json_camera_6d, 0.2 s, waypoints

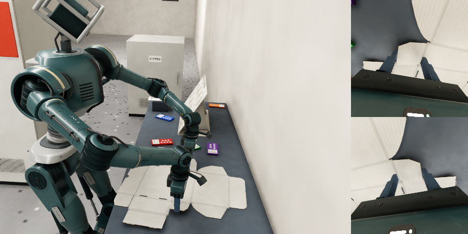R 12 322 1056, -3 89 45, -19 43 -88, 61. L 66 205 1337, -5 94 35, -18 33 -93, 62. Base. Camera 753, 4 -92 -40
{"right": {"position": [0.012, 0.322, 1.056], "rotation": [0.981, 0.111, -0.158, -0.191, 0.433, -0.881], "gripper": 0.061}, "left": {"position": [0.066, 0.205, 1.337], "rotation": [0.981, 0.115, -0.154, -0.184, 0.332, -0.925], "gripper": 0.062}, "base": [0.000, 0.000, 0.000]}

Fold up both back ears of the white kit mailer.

{"right": {"position": [0.013, 0.319, 1.061], "rotation": [0.982, 0.111, -0.156, -0.189, 0.447, -0.874], "gripper": 0.059}, "left": {"position": [0.065, 0.206, 1.333], "rotation": [0.980, 0.117, -0.158, -0.188, 0.316, -0.930], "gripper": 0.060}, "base": [0.000, 0.000, 0.000]}
